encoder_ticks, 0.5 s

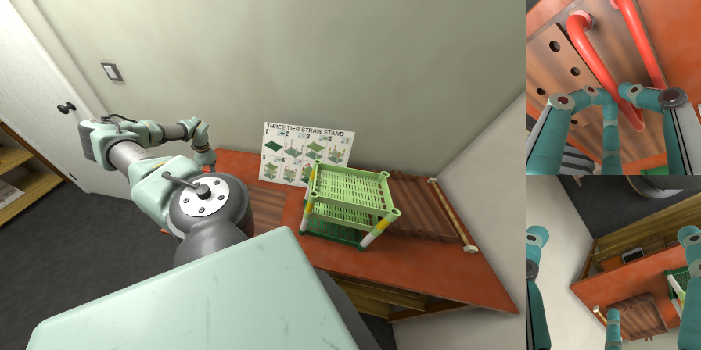R joints 92 36 -78 115 -127 126 126, 430 -139 321, 0 0 -100, 0 100 0, 142, tips 0 -82 147, 71 41 147, -71 41 147. L joints 93 125 -116 90 -114 78 -4, 48 701 114, 0 0 -100, 61 80 0, 6, tips 0 15 144, 5 -8 142, -6 -8 143. Torso joints 441. Base. Head 67 46. Camera 54 78 698, 27 65 -72, 92 -38 0
3094,2453,1156,3362,601,3477,3487,142,0,-82,147,71,41,147,-71,41,147,3108,3474,729,3074,748,2939,2004,6,0,15,144,5,-8,142,-6,-8,143,441,0,0,2048,2816,2566

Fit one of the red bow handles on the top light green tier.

3094,2453,1155,3361,600,3476,3486,142,0,-82,147,71,41,147,-71,41,147,2928,3507,1022,3196,772,3112,1889,26,0,-14,126,-21,12,116,21,12,116,441,0,0,2048,2814,2566
